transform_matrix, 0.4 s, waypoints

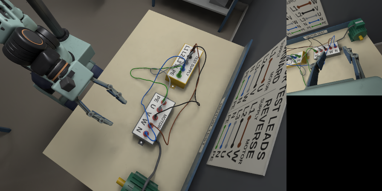R 461 -88 213, 72 -1 -69, -1 -100 -1, 70. Base. Camera 631 -142 700, -21 28 -94, 86 50 -5
matrix: 0.690 -0.015 0.724 0.461 -0.014 -1.000 -0.007 -0.088 0.724 -0.006 -0.690 0.213; gripper: 0.070
base: 0.000 0.000 0.000

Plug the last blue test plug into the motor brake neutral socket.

done
